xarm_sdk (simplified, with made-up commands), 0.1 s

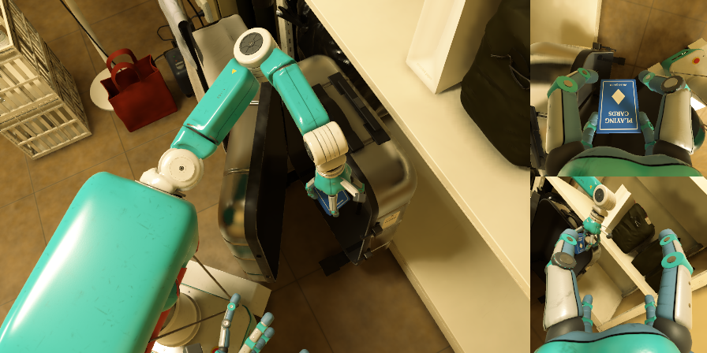R 403 20 953, 32 95 -7, 95 -32 -5, 126, tips 0 -73 123, 72 0 123, 0 72 123, -72 0 123. L 430 365 771, 15 -4 -99, 21 -98 7, 82, tips 0 44 123, 44 0 123, 0 -51 123, -51 0 123. Camera 512 -45 1724, -24 38 -89, 93 34 -11
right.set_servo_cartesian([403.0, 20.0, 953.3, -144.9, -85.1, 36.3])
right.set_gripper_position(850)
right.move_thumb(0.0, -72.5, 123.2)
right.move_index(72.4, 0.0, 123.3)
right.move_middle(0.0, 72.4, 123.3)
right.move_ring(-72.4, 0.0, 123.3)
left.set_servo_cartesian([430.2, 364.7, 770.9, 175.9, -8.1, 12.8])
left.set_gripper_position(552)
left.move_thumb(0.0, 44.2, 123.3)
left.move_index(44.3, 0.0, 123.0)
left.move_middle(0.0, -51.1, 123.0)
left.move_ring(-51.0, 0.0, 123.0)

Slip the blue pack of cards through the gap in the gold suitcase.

right.set_servo_cartesian([402.9, 19.9, 953.3, -145.3, -85.1, 36.6])
left.set_servo_cartesian([427.4, 367.0, 736.5, 176.9, -8.7, 12.6])
left.set_gripper_position(452)
left.move_thumb(0.0, 43.8, 123.4)
left.move_index(43.9, 0.0, 123.3)
left.move_middle(0.0, -7.4, 111.0)
left.move_ring(-8.4, 0.0, 111.6)
